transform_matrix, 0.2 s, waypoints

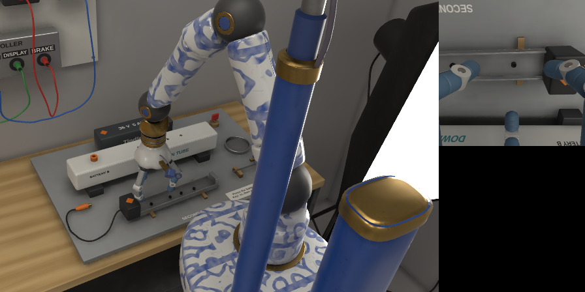R 386 133 910, 0 -1 -100, 47 89 -1, 77, tips 0 -47 146, 40 24 147, -40 23 147. Base. Camera -475 548 1797, 65 -46 -61, -50 -86 11
matrix: -0.885 0.465 -0.004 0.386 0.465 0.885 -0.007 0.133 0.000 -0.008 -1.000 0.910; gripper: 0.077; thumb: 0.000 -0.047 0.146; index: 0.040 0.024 0.147; middle: -0.040 0.023 0.147
base: 0.000 0.000 0.000

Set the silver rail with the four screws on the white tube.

matrix: -0.549 0.836 -0.002 0.390 0.836 0.549 -0.004 0.132 -0.002 -0.004 -1.000 0.909; gripper: 0.078; index: 0.041 0.024 0.147; middle: -0.041 0.024 0.146
